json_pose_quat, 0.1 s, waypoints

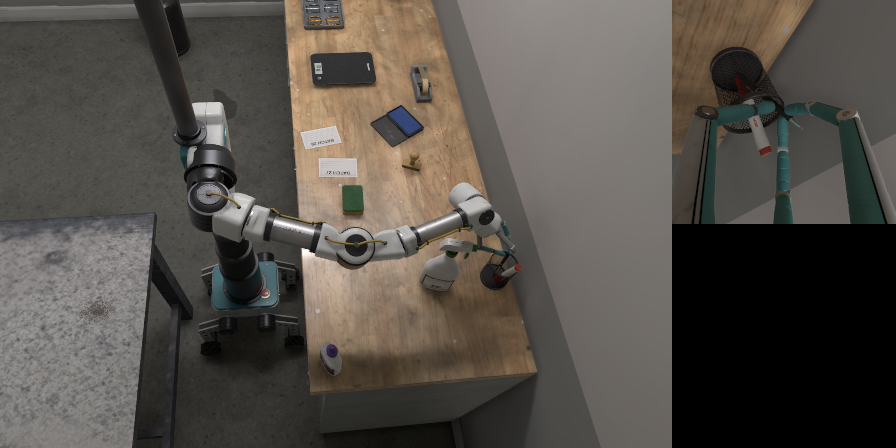R 904 -256 1147, 63 -22 -74, 77 12 63, 13, tips 0 -20 199, 9 2 197, -8 3 197. Base. Camera 240 -892 2523, 8 48 -87, 100 -9 5
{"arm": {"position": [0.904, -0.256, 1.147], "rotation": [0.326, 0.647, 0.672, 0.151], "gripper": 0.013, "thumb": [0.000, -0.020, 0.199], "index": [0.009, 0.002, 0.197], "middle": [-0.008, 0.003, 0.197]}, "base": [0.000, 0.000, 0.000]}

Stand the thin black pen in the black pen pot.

{"arm": {"position": [0.905, -0.257, 1.142], "gripper": 0.000, "index": [-0.004, 0.001, 0.193], "middle": [0.004, 0.001, 0.192]}}
